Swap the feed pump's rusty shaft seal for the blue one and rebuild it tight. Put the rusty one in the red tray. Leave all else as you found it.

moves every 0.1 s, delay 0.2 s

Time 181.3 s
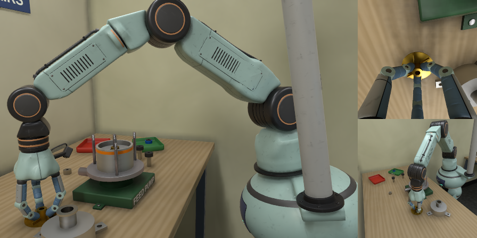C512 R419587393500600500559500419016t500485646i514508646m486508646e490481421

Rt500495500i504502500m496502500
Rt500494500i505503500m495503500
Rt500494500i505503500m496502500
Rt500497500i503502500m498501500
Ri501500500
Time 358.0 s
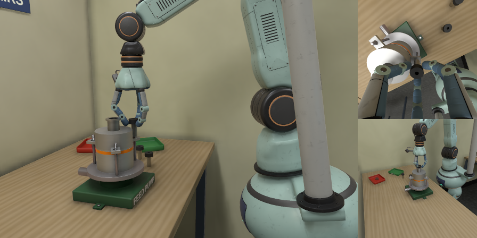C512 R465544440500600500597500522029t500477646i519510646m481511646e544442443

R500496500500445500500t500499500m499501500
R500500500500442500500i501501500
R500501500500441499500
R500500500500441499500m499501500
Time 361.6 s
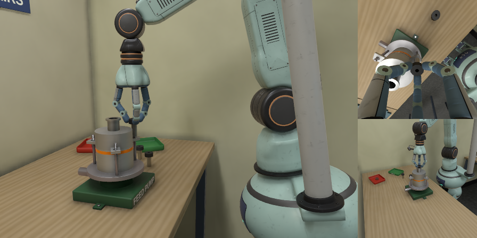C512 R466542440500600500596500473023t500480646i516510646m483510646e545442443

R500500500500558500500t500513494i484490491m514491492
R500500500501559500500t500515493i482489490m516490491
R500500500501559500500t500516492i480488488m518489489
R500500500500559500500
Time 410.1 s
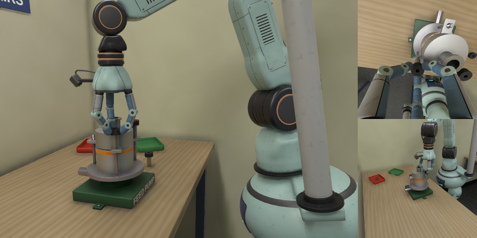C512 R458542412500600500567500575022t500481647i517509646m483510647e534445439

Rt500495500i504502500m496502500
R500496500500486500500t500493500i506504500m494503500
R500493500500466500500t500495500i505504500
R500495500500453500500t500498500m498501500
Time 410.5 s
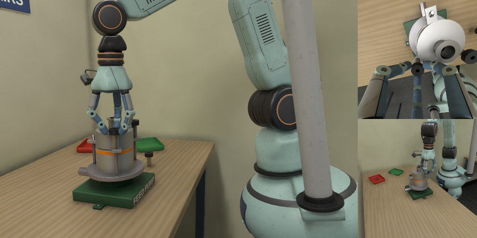C512 R458542412500600500585500553030t500476647i520511646m480512647e534445439

R500499500500445500500
R500500500500442500500i500500501
R500500500499440500500i499499500
R500500500499440500500m500500499
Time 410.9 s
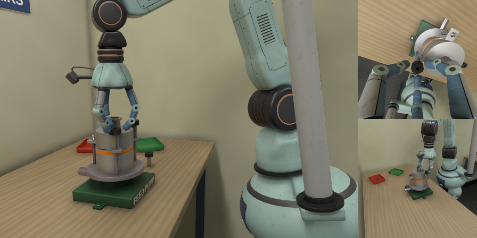C512 R458540412500600500528500596039t500473647i524514646m477514647e535445439

R500500500500442500500
R500500500500441500500
R500500500500441499500
R500500500500441499500
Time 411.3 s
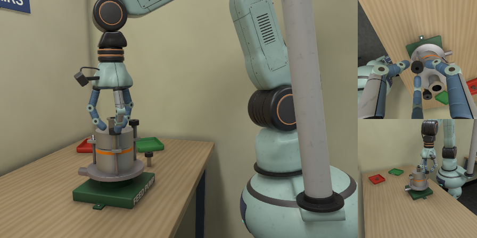C512 R458540412500600500442500582038t500473647i524513647m477514646e535445439

R500500500499442500500
R500500500499441500500
R500500501500441500500
R500500500500442500500
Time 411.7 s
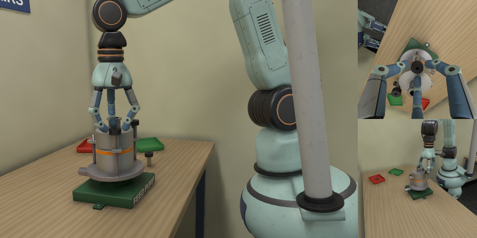C512 R458540412500600500400500506038t500473647i524513647m477514646e535445439

R500500500500440500500
R500500500500441500500
R500500500500442500500
R500500500500442500500
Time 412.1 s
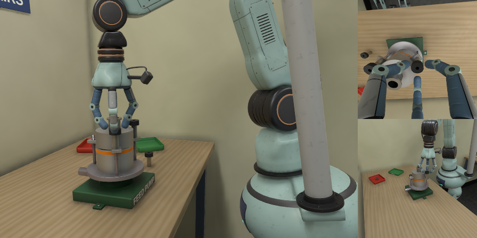C512 R458540413500600500433500426038t500473647i524513647m477514646e535445439

R500500500500441500500
R500500500500441499500
R500500500500441499500
R500500500500441500500
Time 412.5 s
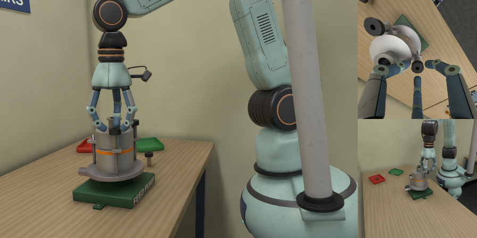C512 R458540413500600500516500401038t500473647i524513647m477514646e535445439

R500500500499442500500
R500500500499442500500
R500501500500443500500
R500503500500452500500
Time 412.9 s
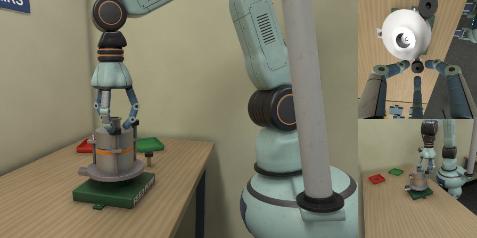C512 R458540413500600500587500450038t500473647i524513647m477514646e535445439

R500506500500463500500t500506500i496498500m503498500
R500505500500478500500
R500502500500490500500t500506500i496498500m503498500
R500501500t500506500i496498500m504498500
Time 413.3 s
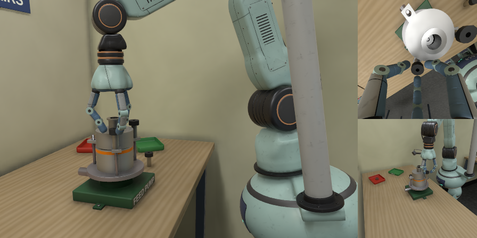C512 R458542413500600500599500514034t500476647i522512647m478513646e534445439

Rt500506500i496498500m504498500
Rt500501499i496498500m504498500
Rt500504498i495497498m504497498
R501500500500502500500t500511495i488493493m511493494
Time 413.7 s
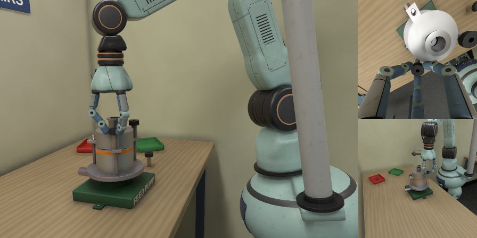C512 R458542413500600500598500519026t500481648i519511647m481511647e534445439

R500500500500515500500t500517492i481489489m518489490
R500500500500529500500t500518491i480489488m519489489
R500500500500544500500i481489489
R500500500500554500500
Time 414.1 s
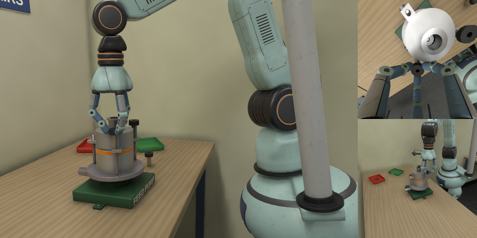C512 R458542413500600500600500503023t500482647i517510646m483511646e534445439

R500499500500558500500m517488490
R500499500501559500500
R500500500501559500500
R500500499500559500500
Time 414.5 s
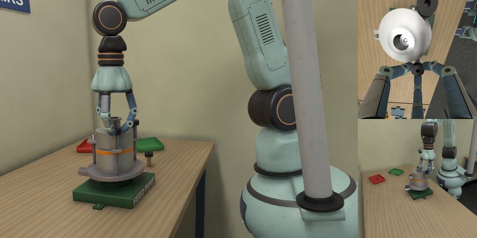C512 R458542413500600500572500430022t500482646i517510646m483511646e534445439

R500499499500558500500
R500499499500560500500
R500500499501560500500
R500500500501560500500
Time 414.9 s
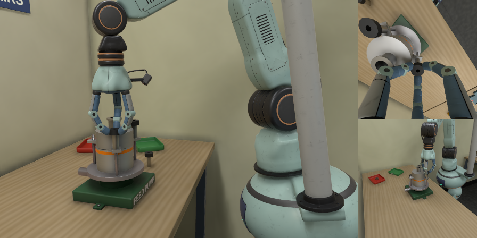C512 R458542413500600500491500400022t500482646i517510646m483511646e534445439

R499499499500559500500
R499499499500559501500
R499500500500559501500m516487490
R499500500500559500500
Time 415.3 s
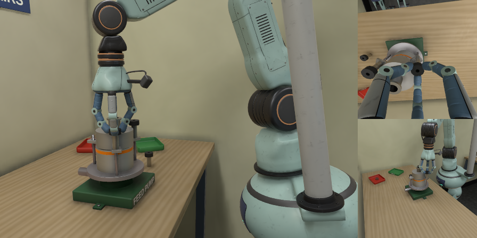C512 R459542413500600500416500445022t500482646i517510646m483511646e534445439

R499499500500559500500
R499499500501559500500
R499500500501560500500
R499500500500560500500
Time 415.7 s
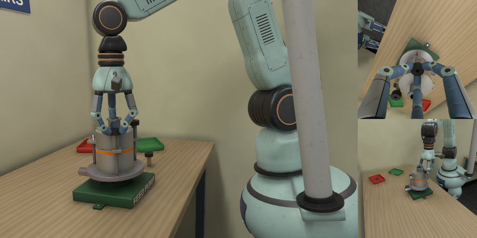C512 R458542412500600500405500530022t500482647i517510646m483510646e534445439

R500499500500559501500
R500499501501559501500t500517492i483488490m518488490
R500500500501559500500
R500500500500559500500
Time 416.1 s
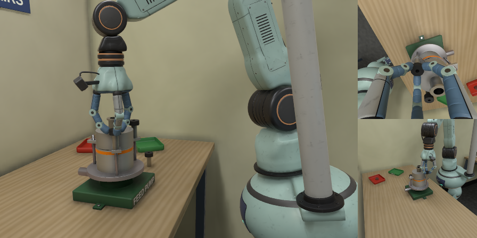C512 R458542412500600500464500593022t500482646i516510646m482510646e534445439

R500499500500559500500
R500499500500558500500t500513494i487490492m513490492
R500500500501551500500t500504498i495497498m505497498
R500500500501542500500t500499500i501501500m499500500
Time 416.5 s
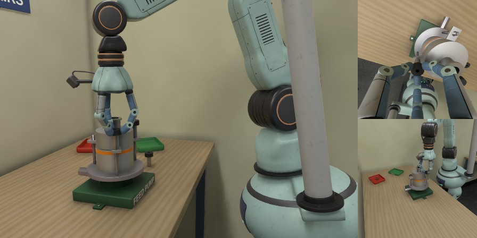C512 R458543412500600500551500586022t500482647i517510646m483510646e534445439

R500500500500526500500t500497500i502502500m497501500
R500499500500508500500t500495500i504503500m496502500
R500496500500486500500t500493500i505503500m494503500
R500493500500467500500m497502500
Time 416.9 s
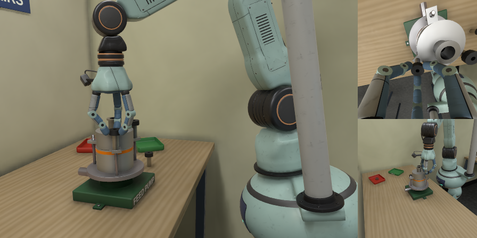C512 R458542413500600500586500550028t500479647i519511646m480511646e534445439

R500495500500452500500
R500499501500444500500i504501501
R500500500499442500500i501500501
R500500500499442500500
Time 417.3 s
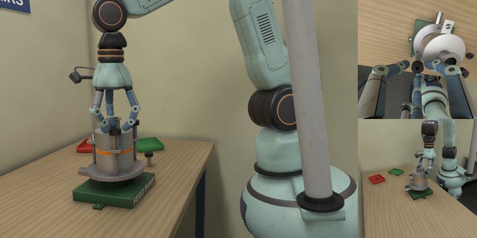C512 R458540413500600500547500588038t500473647i523514646m477514646e535445439

R500500500500441500500t500501500i499499500
R500500500500442500500
R500500500500442500500
R500500500500441500500
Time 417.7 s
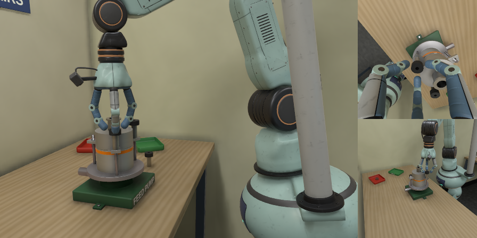C512 R458540413500600500461500592038t500473647i523514647m477514646e535445439

R500500500500441499500
R500500500500441499500
R499501500499441500500
R500501500499442500500m500500501
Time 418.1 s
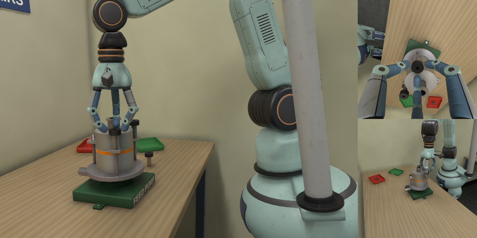C512 R458540413500600500404500528037t500474647i523513647m477513646e535445439

R500500500500441500500
R500500500500441500500
R500500500500441500500
R500500500500442500500
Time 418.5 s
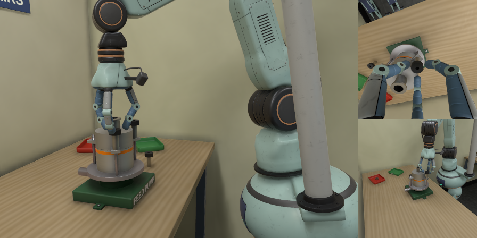C512 R458540413500600500418500442037t500474647i523513647m477513647e535445439

R500500500500441500500
R500500500500441499500
R500500500500441500500
R500500500500441500500
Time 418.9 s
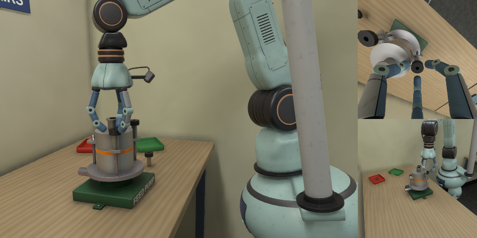C512 R458540413500600500493500400037t500474647i523513647m477513647e535445439

R500500500500441500500
R500500500500442500500
R500500500500440500500
R500500500499442500500
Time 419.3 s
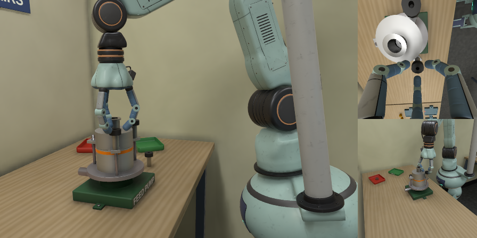C512 R458540413500600500573500432037t500474647i523513647m477513647e535445439

R500503500499451500500
R500506500500464500500t500506500i495497500m505497500
R500505500500478500500
R500502500500490500500t500506500i495497500m505497500
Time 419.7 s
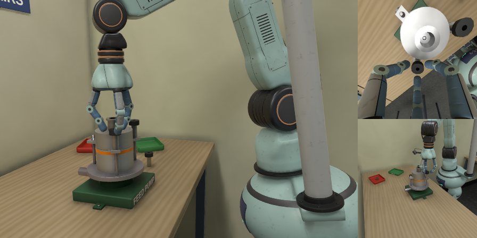C512 R458541413500600500600500504036t500474647i523513647m477513647e535445439

Rt500506500i495497500m505497500
Rt500501500i495497500m501499500
R500501500500500500500t500504498i495497497m506497497
R500501500t500510495i487492493m514493493
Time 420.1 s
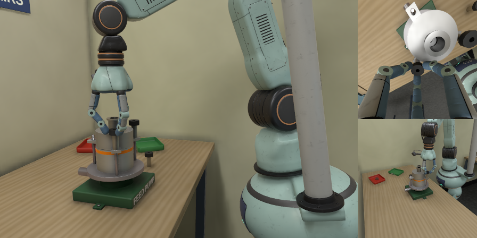C512 R458542413500600500598500519025t500480648i518510648m482510648e534445439

Rt500513494i485491491m517492491
Rm516492492
Rm515492492
Rm516492492
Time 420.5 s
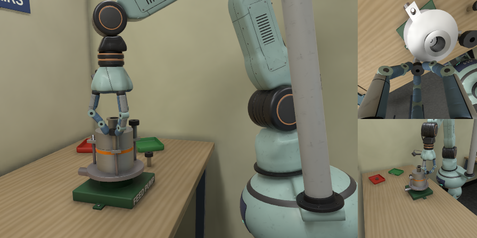C512 R458543412500600500598500519023t500481646i517510647m483509647e534445439

R500500500500504500500t500511495m515493492
R500500500500516500500
R500500500500529500500
R500499500500541500500
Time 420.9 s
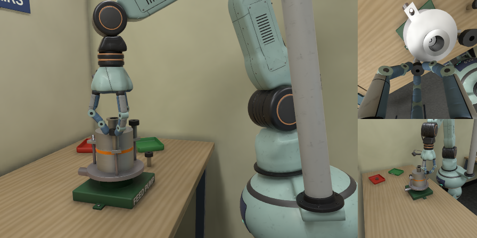C512 R458543412500600500599500513022t500481646i517510647m483509646e534445439

R500499500501549500500
R500500500501553500500t500513494i483491491m516491492
R500500500500553500500t500514493i481490489m518490490
R500500500500553500500t500516492i479489488m519489489
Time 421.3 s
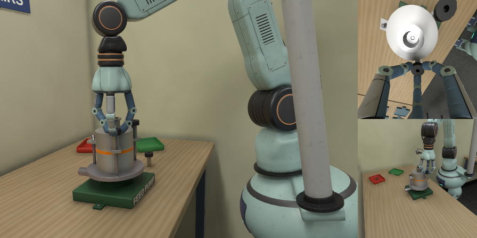C512 R458543412500600500587500450022t500481646i517509647m483510646e534445439

R500500500500553500500
R500499500500554500500
R500499500500554500500m519489489
R500500499501554500500
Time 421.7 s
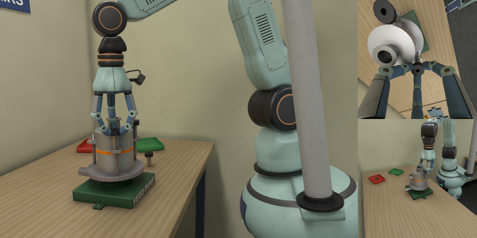C512 R458543413500600500525500403022t500481646i517509647m484509646e534445439

R500499499501553500500
R500499499500553500500
R500500499500553501500
R500500499500554501500
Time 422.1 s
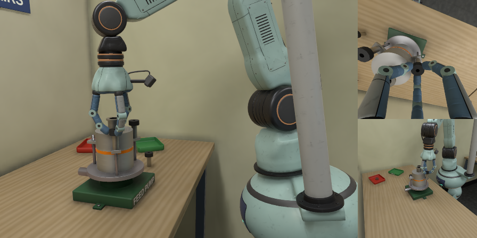C512 R458543413500600500446500416022t500481646i517509647m484509646e534445439

R500499499500554500500i476494488m515485490
R499499499500553500500i476498488m514482489
R499499499500552500500i474503489m510478490
R499499499500546501500i473507489m506474490
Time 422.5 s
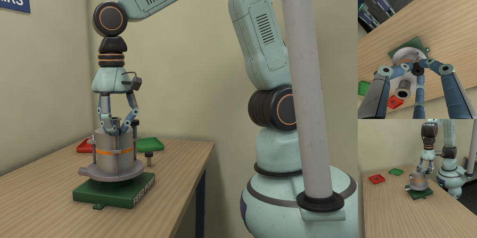C512 R459543413500600500402500480022t500482646i520500645m490516645e534445439

R498499501500536501500t501516492i475512491m505469489
R499498503500522500500i478515493
R500498503500510500500t501511495i487505495m506481493
Rt500503499i497501500m500496500
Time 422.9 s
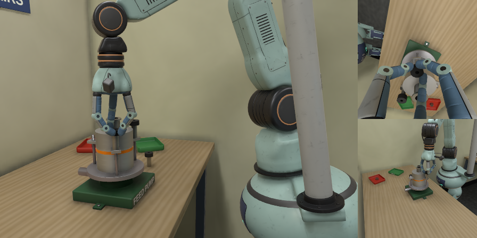C512 R458543412500600500408500539020t500482646i515496643m494519644e534445438

Rt500499500i501500500m496501501
R499498502500501500500t500497500i502502500m494501501
Rt500495499i505507500m491502501
Rt500494500i507509501m487497502
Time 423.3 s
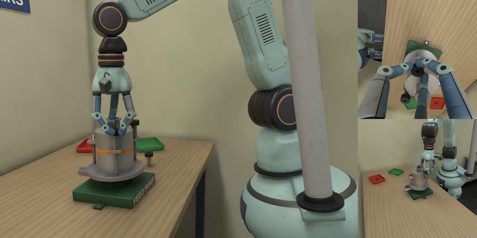C512 R458543412500600500410500544025t500480646i519494644m495522644e534445439

Ri505514502m490495502
Rt500499501i501512503m491495502
Ri498508502m492497502
Rt500501500m491497502
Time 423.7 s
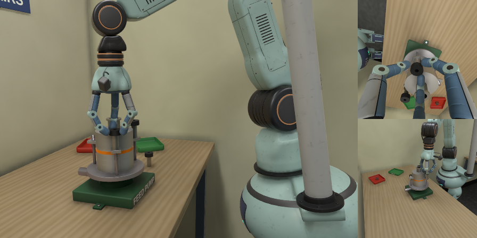C512 R458542412500600500410500544033t500474646i524507645m485517645e534445439

Rm490497502
Rm490497502
Rm491498501
R501499501m493500501
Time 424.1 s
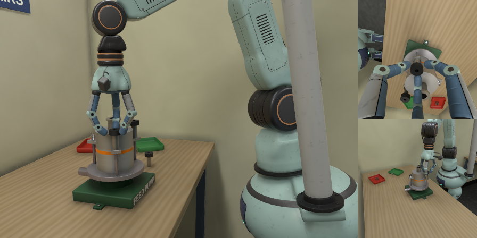C512 R458542412500600500410500544033t500475647i522512647m480511646e534445439

R500494500
R500487500500499500500t500498500i501501500m496502500
R500478500500495500500m502504500
R501474502500487500500m505503499
